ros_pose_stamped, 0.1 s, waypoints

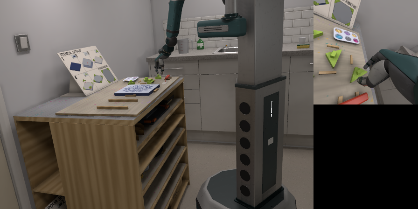R 626 71 906, -1 10 -99, 100 -4 -1, 18, tips 15 23 124, 15 70 125, 7 43 72. Base. Camera -869 1216 1227, 77 -57 -28, -61 -79 -9
pose: {position: {x: 0.6257, y: 0.0713, z: 0.9061}, orientation: {x: -0.722, y: -0.690, z: -0.032, w: 0.038}}
gripper: {position: 0.0183}
thumb: {thumb_x: 0.0149, thumb_y: 0.0235, thumb_z: 0.1240}
index: {index_x: 0.0151, index_y: 0.0702, index_z: 0.1248}
middle: {middle_x: 0.0066, middle_y: 0.0433, middle_z: 0.0724}
base: {forward: 0.0000, left: 0.0000, turn_left: 0.000}

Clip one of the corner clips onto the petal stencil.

pose: {position: {x: 0.6257, y: 0.0732, z: 0.9059}, orientation: {x: -0.523, y: -0.842, z: 0.073, w: -0.107}}
gripper: {position: 0.0185}
thumb: {thumb_x: 0.0150, thumb_y: 0.0232, thumb_z: 0.1240}
index: {index_x: 0.0149, index_y: 0.0701, index_z: 0.1248}
middle: {middle_x: 0.0066, middle_y: 0.0432, middle_z: 0.0744}
base: {forward: -0.0001, left: 0.0000, turn_left: 0.000}
